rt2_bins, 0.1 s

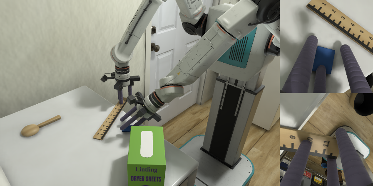R 556 -274 2, 0 1 -100, -2 -100 -1, 47. L 685 -107 22, 55 -46 -70, -28 -89 36, 45. Camera 1119 430 605, -59 -61 -53, -73 69 0

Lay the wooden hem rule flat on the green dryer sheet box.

0 128 128 128 128 128 128 239 128 128 128 128 128 128 173
